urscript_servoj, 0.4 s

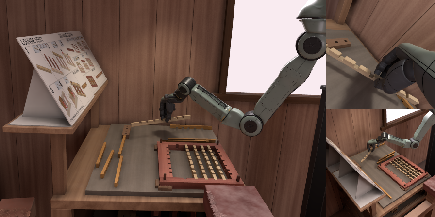R joints 25 22 98 -30 -83 36, 618 -354 110, 7 -17 -98, 38 -91 18, 7, tips 19 43 149, 31 68 150, 9 69 150, -13 51 68. Torso joints 602. Base. Camera 764 1267 592, -8 -96 -26, -100 7 5
servoj([0.4320, 0.3921, 1.7054, -0.5277, -1.4448, 0.6335])
rq_move(240)
set_thumb([0.019, 0.043, 0.149])
set_index([0.031, 0.068, 0.150])
set_middle([0.009, 0.069, 0.150])
set_ring([-0.013, 0.051, 0.068])
set_torso([0.602])
set_base([0.000, 0.000, 0.0000])

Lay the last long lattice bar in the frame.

servoj([0.3506, 0.2497, 1.9236, -0.3866, -1.4407, 0.4445])
rq_move(255)
set_thumb([0.020, 0.053, 0.146])
set_index([0.030, 0.063, 0.148])
set_middle([0.008, 0.065, 0.148])
set_base([0.000, 0.000, 0.0004])
